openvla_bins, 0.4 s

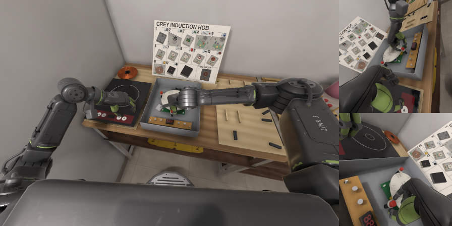R 16 -13 609, 0 57 82, -33 -77 54, 12, tips 15 28 124, 15 65 125, 7 43 70, -10 40 60, -22 39 54. L -204 -3 542, 2 55 84, -83 47 -29, 37, tips 15 -21 124, 23 -73 125, 7 -72 125, -10 -40 66, -22 -39 60. Base. Head 3 55. Camera 550, 0 -57 -82

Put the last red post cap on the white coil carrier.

128 119 115 128 128 128 32 128 128 128 128 128 128 127 129 129 128 128 130 128 128 129 128 128 128 128 128 128 98 128 128 128 128 128 128 128 128 128 128 128 128 128 128 128 128 128 128 128 128
